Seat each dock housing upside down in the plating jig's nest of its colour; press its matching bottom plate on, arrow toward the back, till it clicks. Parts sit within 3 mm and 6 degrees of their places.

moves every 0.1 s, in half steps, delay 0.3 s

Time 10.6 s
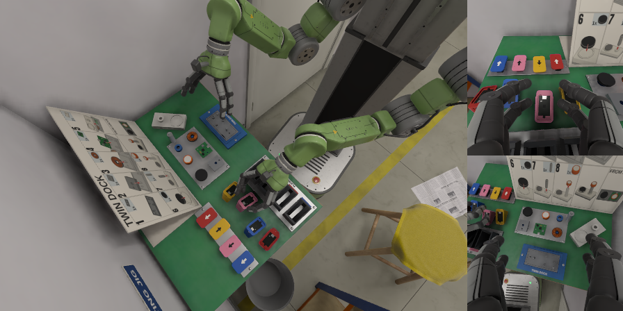C569 R478654351472583452418506557126t518426647i518574647m482574647r482426647e552650402 L509683283436559451440500580044t518530646i518470646m482470646r482530646e622655338

L501508499
hold
hold
hold
Lm500505502r500495502
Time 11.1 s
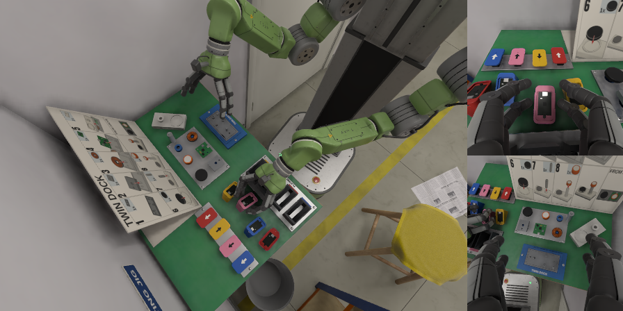C569 R478654351472583452418506557126t518426647i518574647m482574647r482426647e552650402 L508689283436559451440500580044t518530646i518470646m482470646r482530646e621655338

hold
Lm500506501r500494501
Lm500508500r500492500
Lm500508499r500492499
Lm500508499r500492499
Lm500509499r500491499
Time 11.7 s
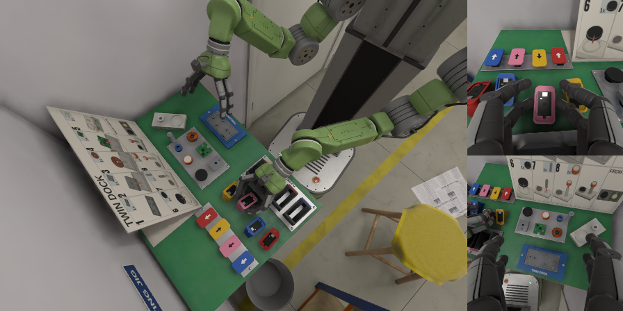C569 R478654351472583452418506557126t518426647i518574647m482574647r482426647e552650402 L508689283436559451440500580044t518530646i518470646m482475648r482525648e621655338

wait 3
L503482500
L504464501501500499500
L507446504507498493500
L512436508512496484500
L523438516517496480500
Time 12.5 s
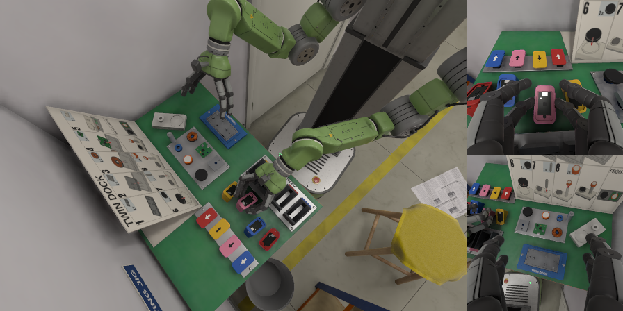C569 R478654351472583452418506557126t518426647i518574647m482574647r482426647e552650402 L508686283436559451440500580044t518530646i518470646m482477649r482523649e621655338

L536446523519496477500
L545466529521496475500
L549482533519496477500
L549494533518496478500
L546500530517496480500
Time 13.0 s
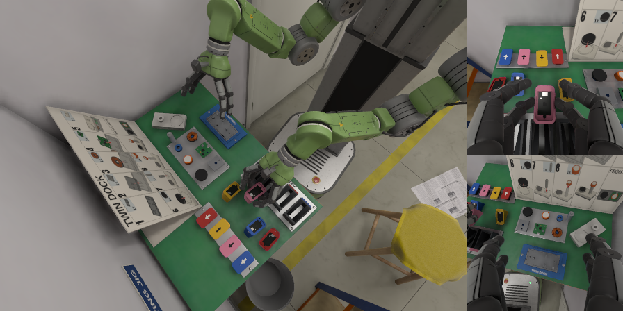C569 R478654351472583452418506557126t518426647i518574647m482574647r482426647e552650402 L514672287448574458437499578044t518530646i518470646m482477649r482523649e617652337

L536506523511496486500
L526508516505498491500
L513506510
hold
hold
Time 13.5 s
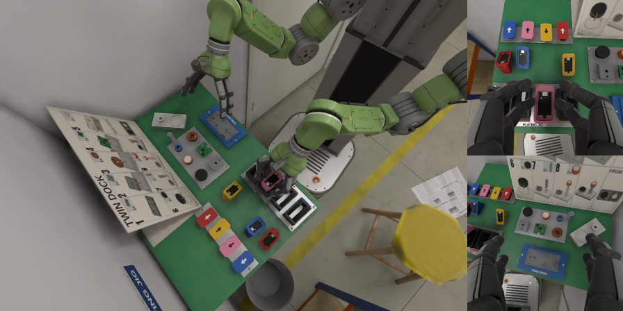C569 R478654351472583452418506557126t518426647i518574647m482574647r482426647e552650402 L525673294462586467434500575044t518530646i518470646m482477649r482523649e616649337

hold
L503514500
L503528500
L503534500
L501528501
L501522501
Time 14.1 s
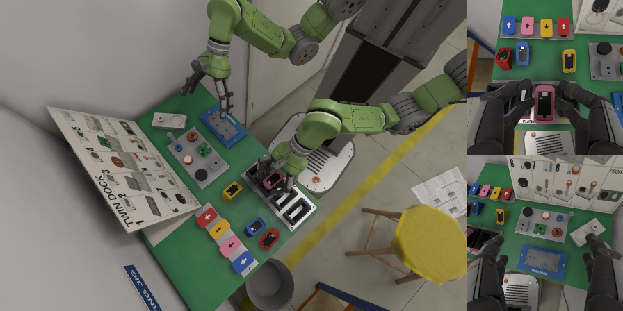C569 R478654351472583452418506557126t518426647i518574647m482574647r482426647e552650402 L526674295463587468434500575044t518530646i518470646m482477649r482523649e617650337

L503516503
hold
hold
hold
Lm500494500r500506500
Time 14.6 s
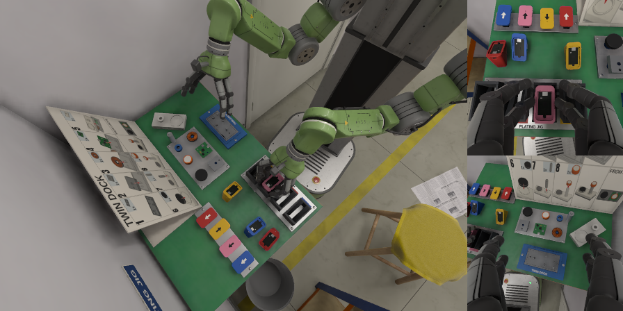C569 R478654351472583452418506557126t518426647i518574647m482574647r482426647e552650402 L526682295463587468434500575044t518530646i518470646m482477649r482523649e619651338

Lm500491500r500509500
hold
Lm500496499r500504499
Lm500500498r500500498
Lm500502498r500498498
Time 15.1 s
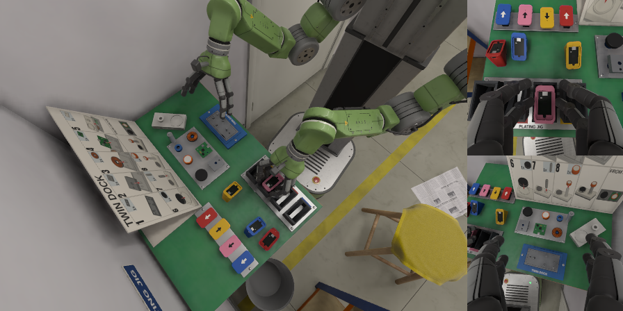C569 R478654351472583452418506557126t518426647i518574647m482574647r482426647e552650402 L526682295463587468434500575044t518530646i518470646m482473649r482527649e619651338

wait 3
L501484499
L500470492
L491472469496502507500
L482484447489504514500
L477494431485504519500
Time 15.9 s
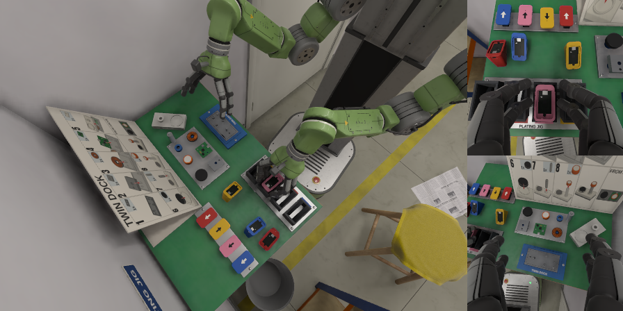C569 R478654351472583452418506557126t518426647i518574647m482574647r482426647e552650402 L526681295463587468434500575044t518530646i518470646m482471647r482529647e619651338

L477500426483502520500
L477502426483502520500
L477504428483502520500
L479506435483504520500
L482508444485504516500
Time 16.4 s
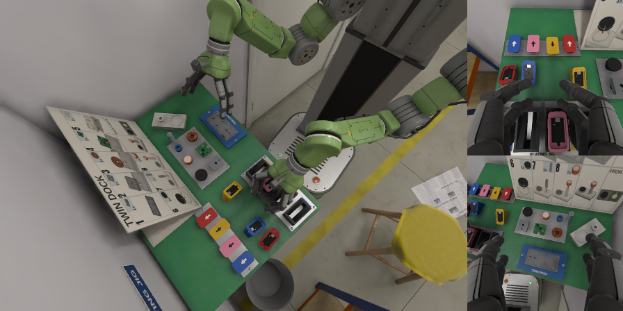C569 R478654351472583452418506557126t518426647i518574647m482574647r482426647e552650402 L521677281452579461436499577044t518530646i518470646m482471647r482529647e618651335

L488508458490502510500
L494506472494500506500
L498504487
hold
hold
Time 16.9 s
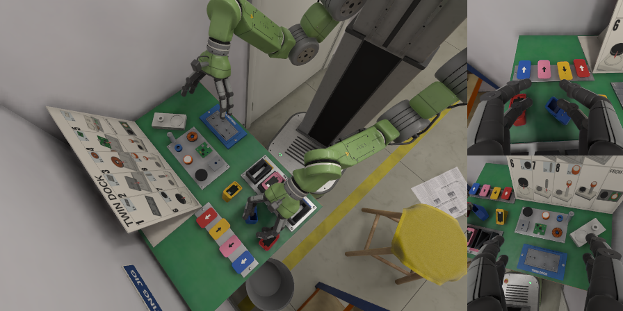C569 R478654351472583452418506557126t518426647i518574647m482574647r482426647e552650402 L515678265441566454439500579044t518530646i518470646m482471647r482529647e617652332

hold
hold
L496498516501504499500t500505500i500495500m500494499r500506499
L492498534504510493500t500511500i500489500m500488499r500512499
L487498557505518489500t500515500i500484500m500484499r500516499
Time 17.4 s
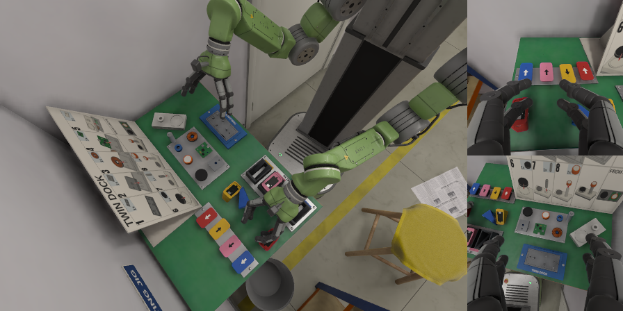C569 R478654351472583452418506557126t518426647i518574647m482574647r482426647e552650402 L514679263440565453438500579044t518530646i518470646m482471647r482529647e617652331

L482498574508526486500t500516500i500483500m500483500r500517500
L479500580510528484500t500511500
L479500574510526487500i500493500
L486504555507520493500
L492506537504510496500
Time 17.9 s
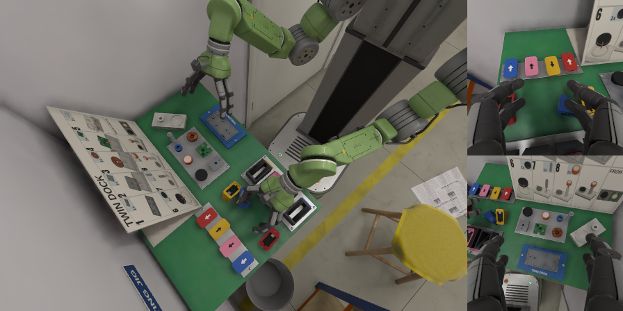C569 R478654351472583452418506557126t518426647i518574647m482574647r482426647e552650402 L511679274440571463449501586073t518545647i518456646m482456646r482544646e616651332

L499504518
hold
L503500500
hold
hold
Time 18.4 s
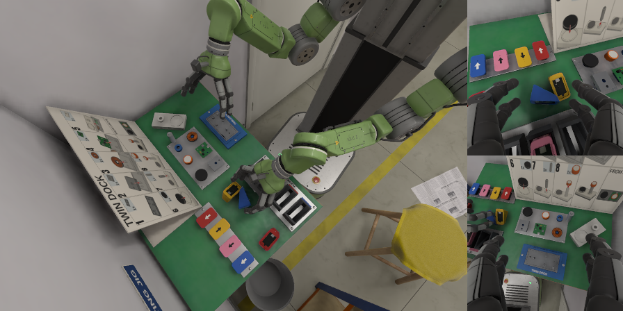C569 R478654351472583452418506557126t518426647i518574647m482574647r482426647e552650402 L507680287441577475461500592085t518551647i518449646m482450647r482550647e613650333

hold
L500510500500502500500
L497524500
L497532500
L499532499
L499526499
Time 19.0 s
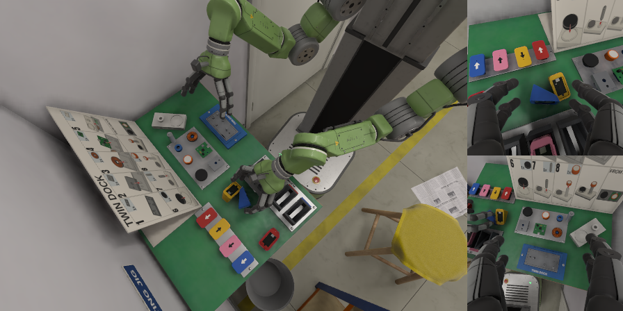C569 R478654351472583452418506557126t518426647i518574647m482574647r482426647e552650402 L507681287441577476462500592086t518551647i518449646m482450647r482550647e613650333

L500516500
L501508501
hold
hold
Lm500509500r500491500
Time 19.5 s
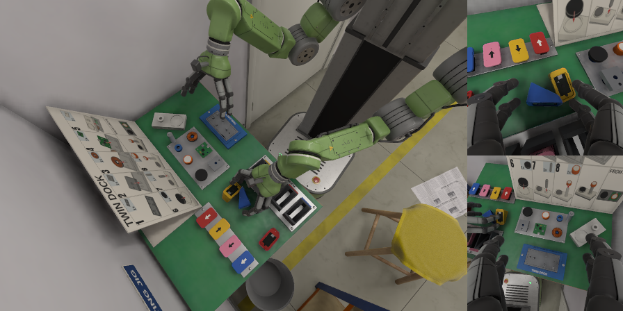C569 R478654351472583452418506557126t518426647i518574647m482574647r482426647e552650402 L506689287441577476462500592086t518551647i518449646m482450647r482550647e613651333

Lm500513500r500487500
Lm500513500r500487500
L503500500m500511500r500489500
Lm500510500r500490500
Lm500510500r500490500
Lm500510499
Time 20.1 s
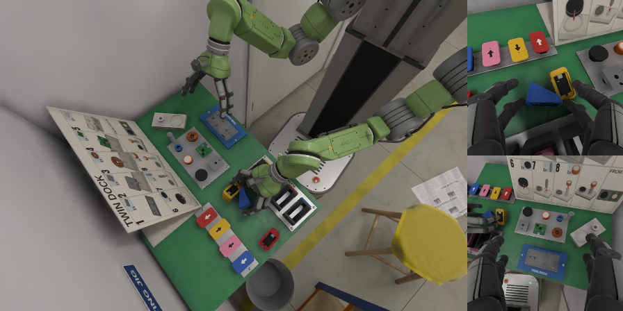C569 R478654351472583452418506557126t518426647i518574647m482574647r482426647e552650402 L506689287441577476462500592086t518551647i518449646m482460647r482540647e613651333

Lm500510499
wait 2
L503478500
L503460500501502499500
L507450498504512487500e474488484
L513452495508526474500e453476469
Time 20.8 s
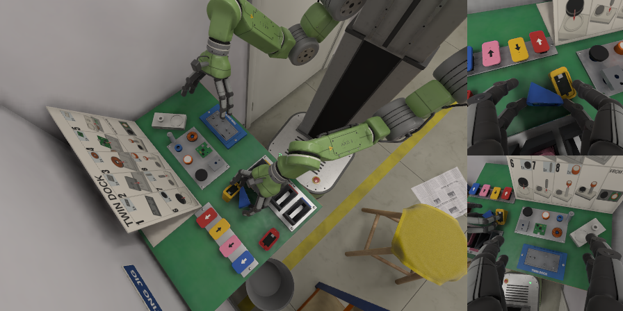C569 R478654351472583452418506557126t518426647i518574647m482574647r482426647e552650402 L506689287441577476462500592086t518551647i518449646m482463647r482537647e613651333

L521454492512538459500e432460452
L532456489512548447500
L548464488506554439500
L558472486501558435500
L563482489494558434500
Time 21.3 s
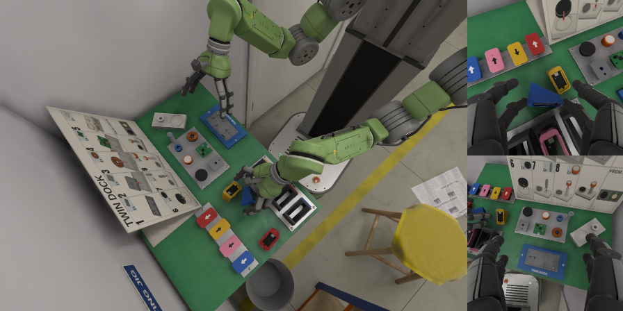C569 R478654352472583452418506557126t518426647i518574647m482574647r482426647e552651402 L509679287452587489478500597086t518551647i518449646m482463647r482537648e605646327

L563492489486558434500
Re499502499 L565500490479558435500e462452514
L565504493473558438500
L562508496470554444500
L558512497468548453500
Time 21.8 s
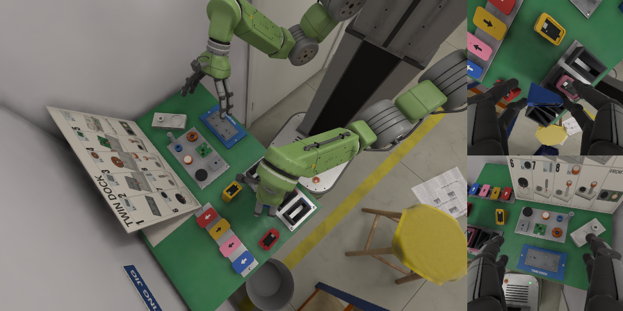C569 R478654351472583452418506557126t518426647i518574647m482574647r482426647e552651402 L525674283506600497529501596086t518551647i518449646m482463647r482537648e588631319

L547512498471540464500
L538516498477532472500
L527516498484520482500
L518518498491510492500
L508512500
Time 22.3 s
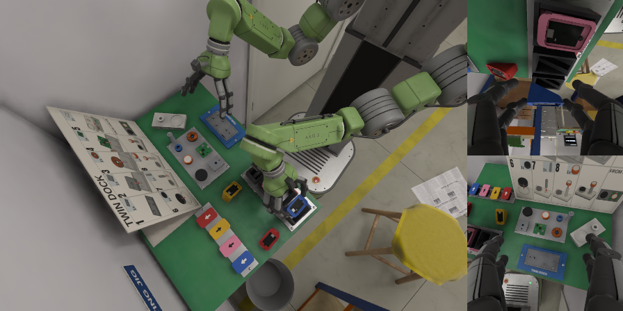C569 R478654352472583452418506557126t518426647i518574647m482574647r482426647e552651402 L540676281540583462569501573086t518551647i518449646m482463647r482537648e589634328

hold
hold
hold
L503502497496496496500
L503510491490490490500
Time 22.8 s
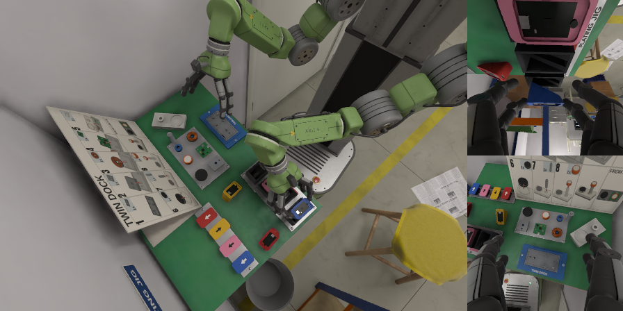C569 R478654351472583452418506557126t518426647i518574647m482574647r482426647e552651402 L544679280542577452576500566086t518551647i518449646m482463647r482537648e592639331

L501520493486484486500
L500526497483482483500
L501528501486486486500
L501528501491492492500
L504522501
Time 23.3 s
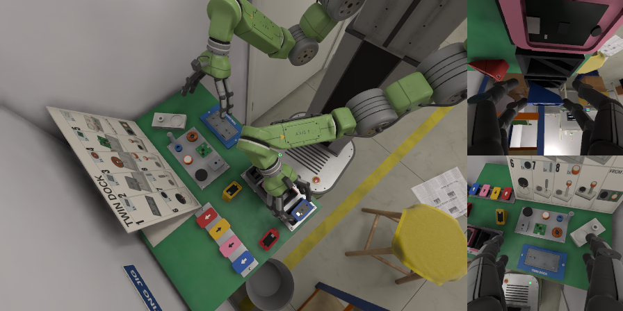C569 R478654351472583452418506557126t518426647i518574647m482574647r482426647e552651402 L544682279552569450569499572086t518551647i518449646m482463647r482537648e587637330

L504516501
hold
hold
hold
Lm500490500r500510500
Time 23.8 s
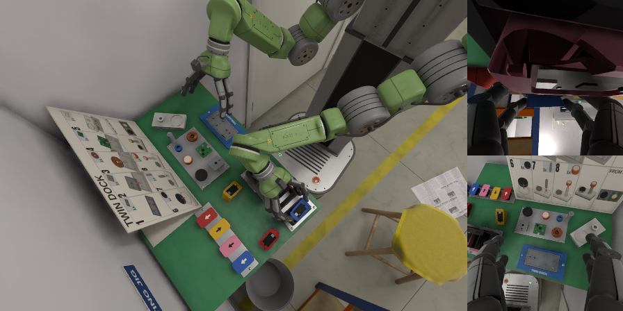C569 R478654352472583452418506557126t518426647i518574647m482574647r482426647e552651402 L544688279559563449566500576086t518551647i518449646m482464647r482537648e581633329

Lm500487500r500513500
Lm500487500r500513500
L503500500m500487499r500510499
Lm500495499r500503499
Lm500499499r500500499
Lm500502500
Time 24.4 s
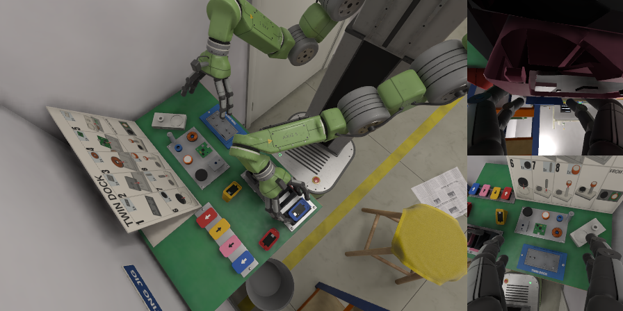C569 R478654351472583452418506557126t518426647i518574647m482574647r482426647e552651402 L544688279559563449566500575086t518551647i518449646m482454647r482547648e581633329

Lm500502500r500499500
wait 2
L503482500500498503500t500494500i500506500m500506500r500495500
L501466501502496504500t500489500i500512500m500511500r500489500
L496462502510488512500t500489500i500512500m500512500r500489500
L487466502517476522500t500503500i500512500m500512500r500488500
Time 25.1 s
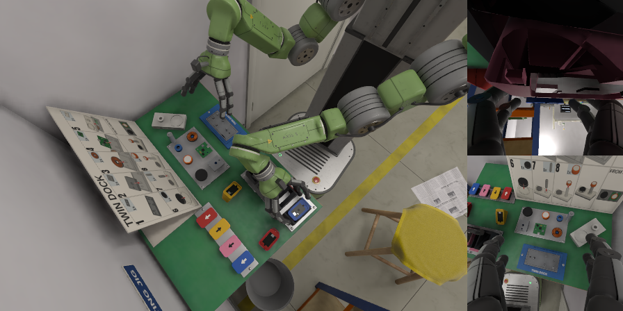C569 R478654351472583452418506557126t518426647i518574647m482574647r482426647e552651402 L544688279559563449566500576085t518551647i518449646m482451646r482550647e581633329

L473468502522464535500i500499500m500511500r500489500
L463474506525458543500t500495500i500509499m500509499r500491499
L458478509525452552500t500490499i500511498m500509498r500491498
L455484512523448557500t500499500i500502500m500501500r500498500
L451488514517446563500t500498500i500502501m500499501
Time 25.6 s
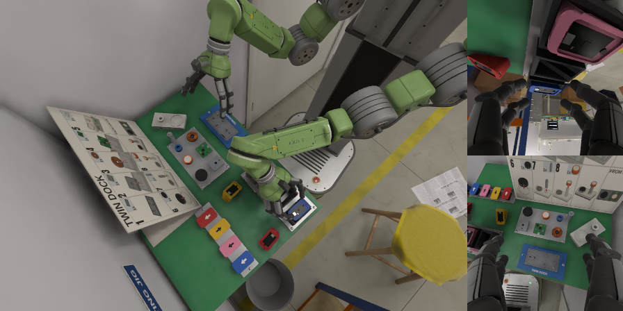C569 R478654352472583452418506557126t518426647i518574647m482574647r482426647e552651402 L540680280552580470549501587071t518548647i518461647m482467647r482533647e580628325

L452492515513446565500t500494500i500501501
L451496517504446565500t500488500
L451500517499446565500t500496500i500507499m500507499r500493499
L451502520490448565500t500489498i500521495m500520495r500480495
L451502520484448563500t500497500i500499500m500499500r500501500
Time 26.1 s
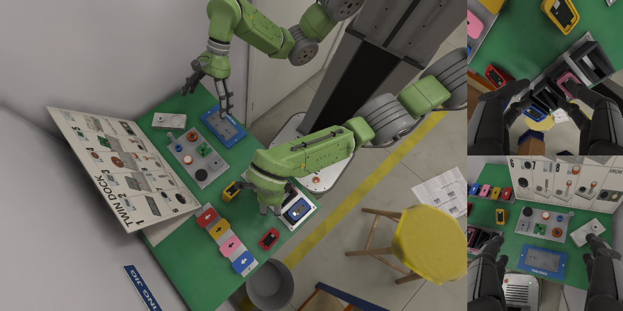C569 R478654351472583452418506557126t518426647i518574647m482574647r482426647e552651402 L525677284508600499503500600053t518538647i518469647m482470647r482530647e587626319

L450504521477446561500i500494501
L450506521472448559500
L455506521469452553500
L459504519468458545500
L465504516472466535500
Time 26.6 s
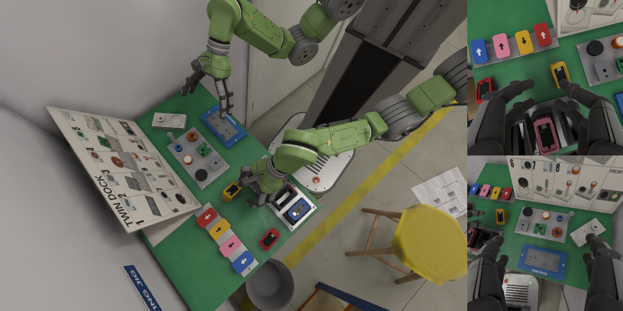C569 R478654351472583452418506557126t518426647i518574647m482574647r482426647e552651402 L510678288457588478454500589041t518530646i518473646m482473646r482527646e604641329

L471506513475474526500
L478506512483484517500
L482506510492494509500
hold
Le496478502
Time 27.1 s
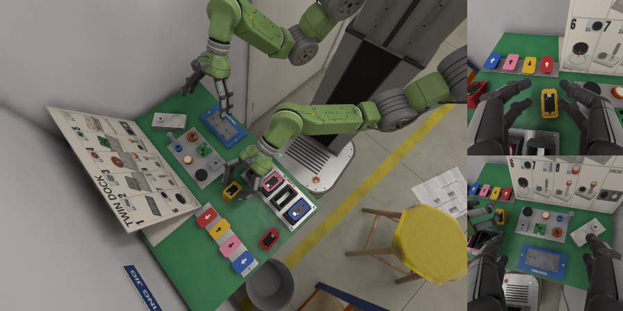C569 R478654351472583452418506557126t518426647i518574647m482574647r482426647e552651402 L499678292445562444428500570044t518530647i518470646m482470646r482530647e610648339

Re500502500 L503498500e500480500
hold
hold
hold
Re491510497 L501510499499496501500e494512500
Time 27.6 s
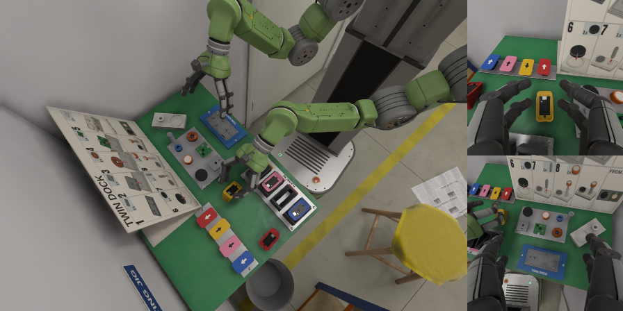C569 R478654351472583452418506557126t518426647i518574647m482574647r482426647e552651402 L497679292445559442427500569044t518530647i518470646m482470646r482530647e608646340

L500524497
L498534496500496500500
L497532494500496500500
L498526496
L501518499
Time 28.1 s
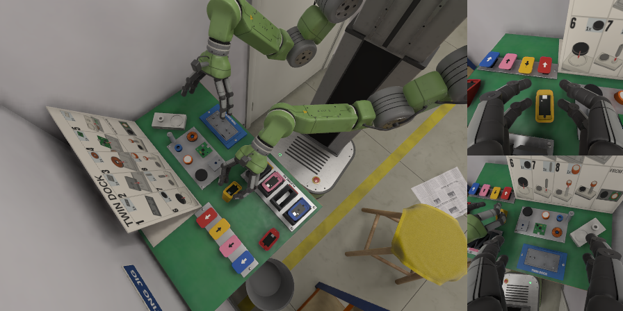C569 R478654352472583452418506557126t518426647i518574647m482574647r482426647e551652402 L497683292446559440426500567044t518530647i518470646m482470646r482530647e608647340

L503508500
hold
hold
hold
Lm500505502r500495502
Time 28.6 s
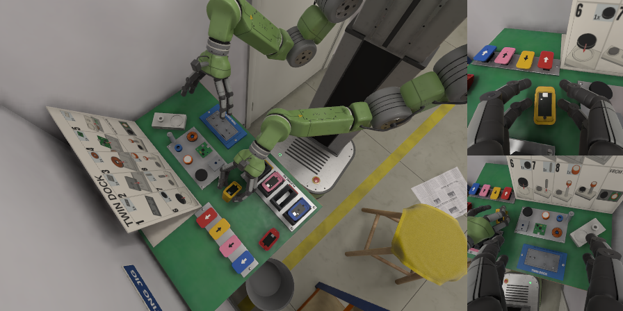C569 R478654351472583452418506557126t518426647i518574647m482574647r482426647e551652402 L496688291447559440425500566044t518530647i518470646m482470646r482530647e606647339

hold
Lm500506501r500494501
Lm500508500r500492500
Lm500509499r500491499
Lm500509499r500491499
Lm500510498r500490498
hold
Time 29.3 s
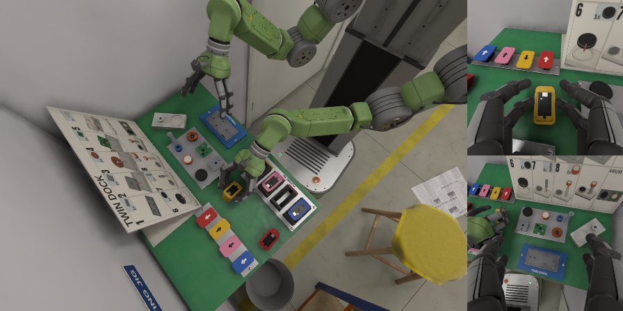C569 R478654351472583452418506557126t518426647i518574647m482574647r482426647e551652402 L496688291447559440425500566044t518530647i518470646m482476648r482524648e606647339

hold
L503480500
L503462500501500499500
L507442504507502493500
L516434510514506486500
L532438522519508480500
L546450530522508477500
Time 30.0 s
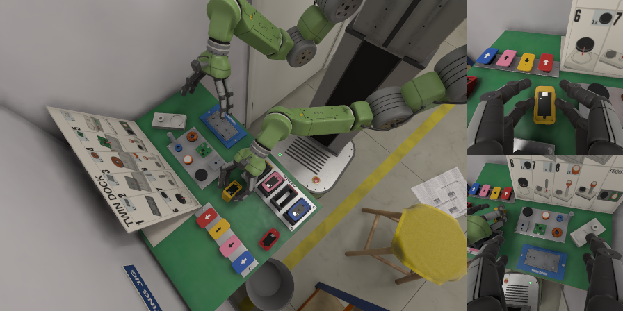C569 R478654351472583452418506557126t518426647i518574647m482574647r482426647e551652402 L496684291447560440425500566044t518530647i518470646m482477649r482523649e606647339

L553470537521510478500
L555486538519510480500
L555496536519508480500
L550500531518506481500
L539506526512504487500
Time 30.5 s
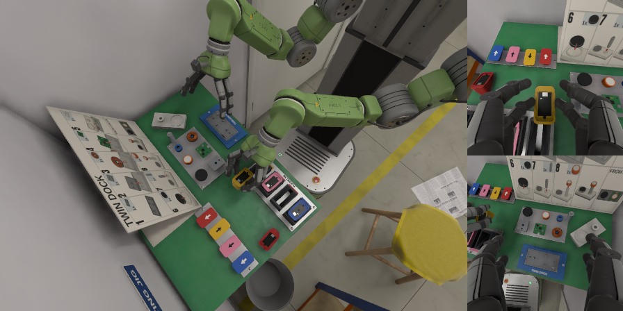C569 R478654351472583452418506557126t518426647i518574647m482574647r482426647e551652402 L505672298454576454430501571044t518530647i518470646m482477649r482523649e607643339

L527508518507502493500
L516506510
L506500503501500499500
hold
hold
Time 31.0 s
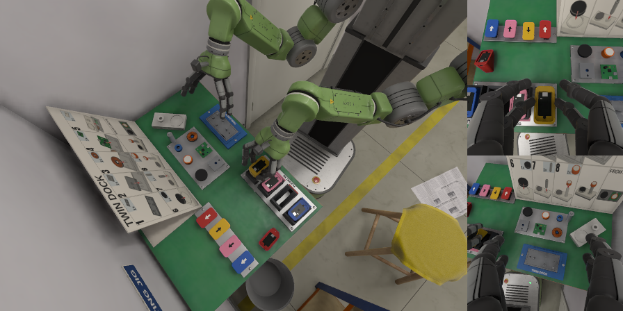C569 R478654351472583452418506557126t518426647i518574647m482574647r482426647e551652402 L516673306462586466434501575044t518530647i518470646m482477649r482523649e612642339

L503500500
hold
L504502501
L504514501
L503528500
L503532500
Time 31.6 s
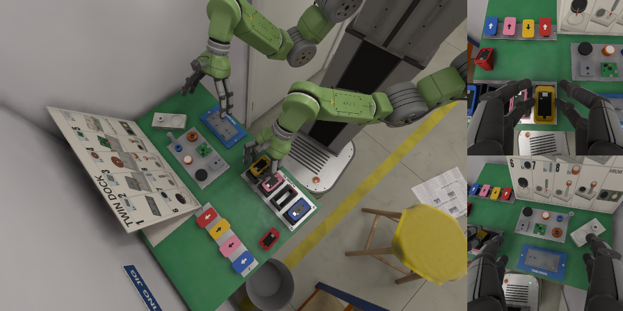C569 R478654351472583452418506557126t518426647i518574647m482574647r482426647e551652401 L516673306463587467434501575044t518530647i518470646m482477649r482523649e612642339

L503530500
L503524500
L503514500
L501506501
hold
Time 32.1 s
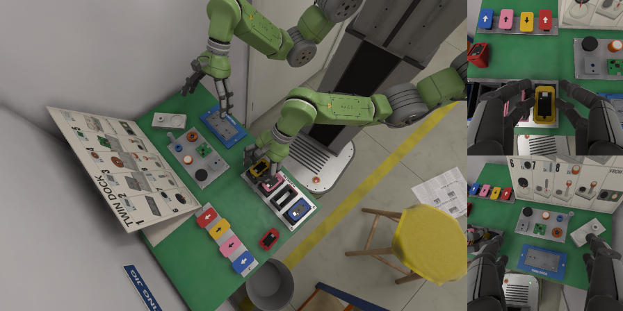C569 R478654351472583452418506557126t518426647i518574647m482574647r482426647e551652401 L516679306463587467434501575044t518530647i518470646m482477649r482523649e613644339

hold
Lm500495500r500506500
Lm500492500r500509500
Lm500491500
Lm500495499r500506499
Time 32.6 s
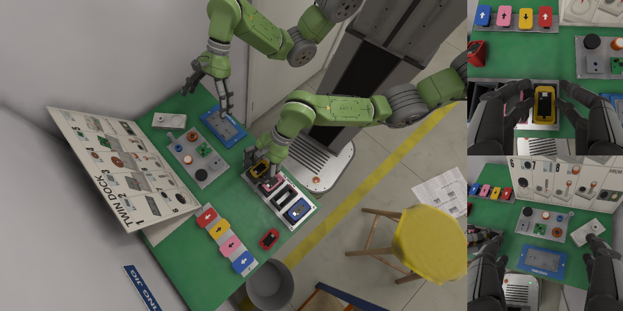C569 R478654351472583452418506557126t518426647i518574647m482574647r482426647e551652402 L516681306463587467434500575044t518530647i518470646m482477649r482523649e614644339

Lm500500499r500500499
Lm500503498r500498499
hold
Lm500501499r500499499
hold
